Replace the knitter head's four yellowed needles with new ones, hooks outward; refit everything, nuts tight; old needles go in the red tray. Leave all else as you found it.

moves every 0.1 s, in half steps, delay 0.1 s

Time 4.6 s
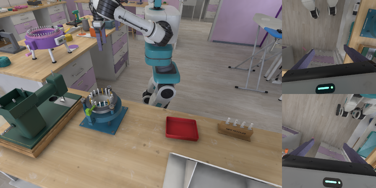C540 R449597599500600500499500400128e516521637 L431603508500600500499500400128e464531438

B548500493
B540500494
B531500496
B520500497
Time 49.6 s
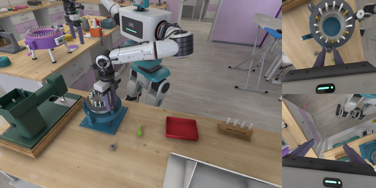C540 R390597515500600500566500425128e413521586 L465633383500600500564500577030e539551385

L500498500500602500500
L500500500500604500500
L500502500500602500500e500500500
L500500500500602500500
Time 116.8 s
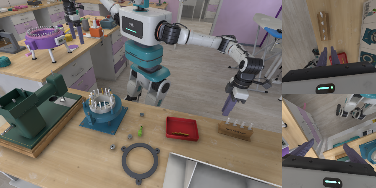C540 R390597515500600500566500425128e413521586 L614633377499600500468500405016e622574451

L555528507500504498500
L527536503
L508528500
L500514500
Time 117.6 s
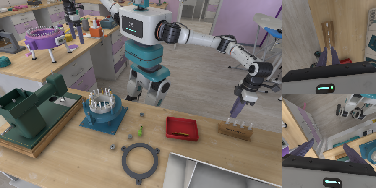C540 R390597515500600500566500425128e413521586 L622640377500600500467500406016e622576453

L498508498
L495518495500502500500
L494528493
L497534495
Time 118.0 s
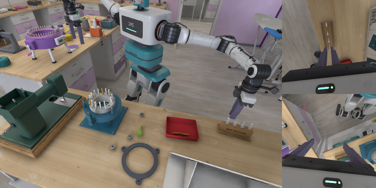C540 R390597515500600500566500425128e413521586 L621644376500600500466500406016e622577452

L500532498
L500522500
L500512500
hold
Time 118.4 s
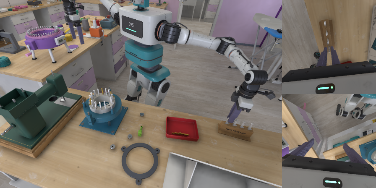C540 R390597515500600500566500425128e413521586 L621649376500600500466500406016e621578451

hold
L500498500500500500484
hold
L500500500
hold
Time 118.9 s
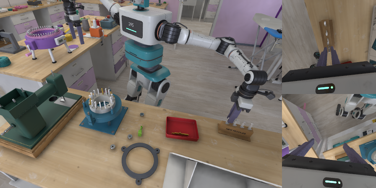C540 R390597515500600500566500425128e413521586 L621649376500600500466500406014e621578451

hold
hold
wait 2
L500490500
L500476500
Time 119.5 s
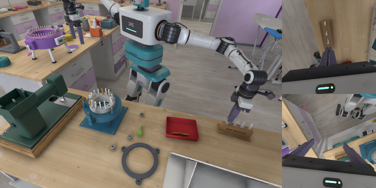C540 R390597515500600500566500425128e413521586 L621649376500600500466500406004e621578451

L500452500e502490502
L498430500e502488500
L490410500
L478400501e503452487
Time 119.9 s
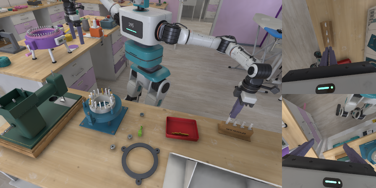C540 R390597515500600500566500425128e413521586 L621636376500600499466499406004e622574451

L441416500502504502500e503448487
Re498504500 L406440499502506502500e498452482
Re496498501 L385460499502508500500e497462474
L380472500500508502500e493474465
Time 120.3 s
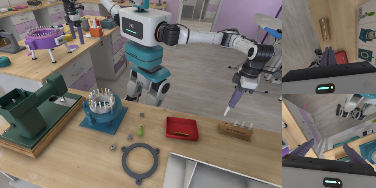C540 R390597515500600500566500425128e412521586 L605619376501600500463500407004e622564447

L380478500500508502500e490470459
L380476502500508502500e486470450
L376478503500506502500
L378480503500506502500
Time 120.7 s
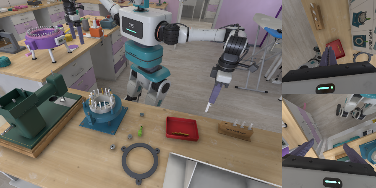C540 R390597515500600500566500425128e412522586 L582615376501600500458500409004e620559440

L380482504500508502500
L379482507500508502500
L379484509500506502500
L379486509502506502500
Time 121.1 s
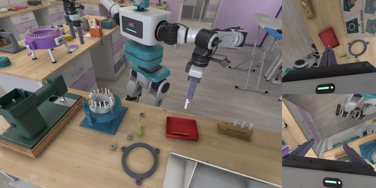C540 R390597515500600500566500425128e412522586 L552610378501600499453500412004e610559418

L379486509502508502500
L380486511500508502500
L380488513500506502500
Re500500500 L380488514500506500500e395516426
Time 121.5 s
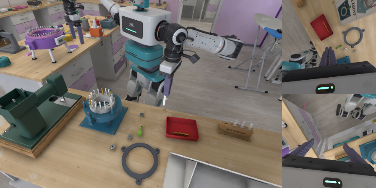C540 R390597515500600500566500425128e412522586 L525607380500600500448500415004e590564397

L380490514498508500500
L379490517498508502500
Re500500500 L379494519500508502500e388494460
L379494519500508502500e395470475
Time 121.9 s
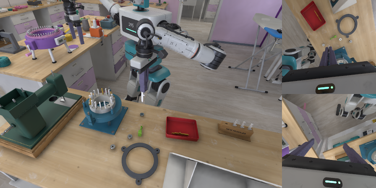C540 R390597515500600500566500425128e412521586 L499604384500600500443501418004e564565385

L379494519498508502500e397454485
L382496520498508502500e394462493
L388510519498508502500e400480500
L401528516500506502500e415496505
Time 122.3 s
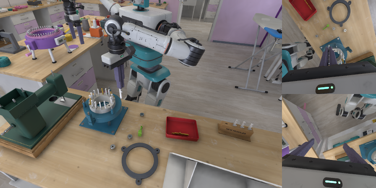C540 R390597515500600500566500425128e412521586 L472604388501600500439501421004e541557384

L438548509
L480562502
L500552500
L502532498
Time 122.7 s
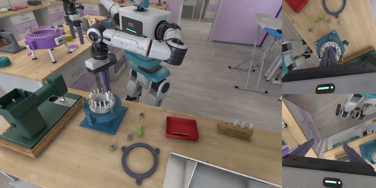C540 R390597515500600500566500425128e412522586 L461614390501600500437501422004e535561384

L500516500
hold
hold
hold
